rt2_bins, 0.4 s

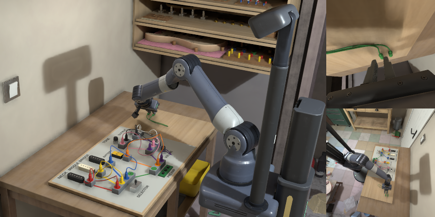R 613 -321 57, 5 -71 -71, 100 7 0, 17. Base. Camera -272 1505 1035, 37 -82 -43, -90 -43 5

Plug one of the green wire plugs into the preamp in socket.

0 131 109 121 128 128 130 215 128 128 128
